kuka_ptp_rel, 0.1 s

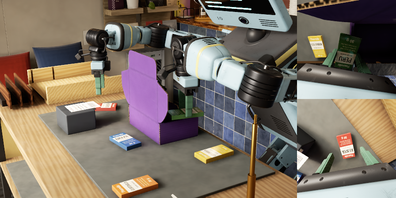R joints 137 43 -100 67 -81 94 -134, 628 -362 98, 0 -1 -100, -39 -92 1, 82. L joints 133 27 -82 107 103 -99 76, 455 79 122, -1 0 -100, -10 -99 0, 56. Torso joints 322. Base. Camera 1011 1238 580, -33 -89 -31, -93 35 -2

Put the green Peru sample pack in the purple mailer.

L: PTP_REL {A1 -0.05, A2 -4.50, A3 -0.31, A4 -4.39, A5 -0.56, A6 0.34, A7 2.84}
L: GRIP(46.3)
